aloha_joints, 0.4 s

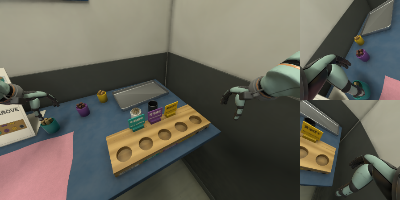R joints 131 90 -100 116 -120 73 -142, 575 -262 141, 0 0 -100, 100 0 0, 70, tips 12 -2 104, 18 80 105, 4 81 106. L joints 96 108 -74 104 108 -64 44, 565 446 116, 0 0 -100, -100 -5 0, 70, tips 13 2 104, 18 -80 105, 4 -80 105. Torso joints 104. Base. Camera 264 6 412, 79 6 -61, 6 -100 -2
[1.675, 1.889, -1.292, 1.817, 1.882, -1.112, 0.775, 0.86, 0.013, 0.002, 0.104, 0.018, -0.080, 0.105, 0.004, -0.080, 0.105, 2.288, 1.565, -1.753, 2.027, -2.092, 1.282, -2.478, 0.87, 0.012, -0.002, 0.104, 0.018, 0.080, 0.105, 0.004, 0.081, 0.106, 0.104, 0.000, 0.000, 0.000]

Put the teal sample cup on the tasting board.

[1.611, 1.932, -1.325, 1.729, 1.981, -0.989, 0.507, 0.86, 0.013, 0.002, 0.105, 0.018, -0.080, 0.105, 0.004, -0.080, 0.105, 2.288, 1.564, -1.753, 2.027, -2.093, 1.283, -2.479, 0.87, 0.012, -0.002, 0.104, 0.018, 0.080, 0.105, 0.004, 0.081, 0.105, 0.104, 0.000, 0.000, 0.000]
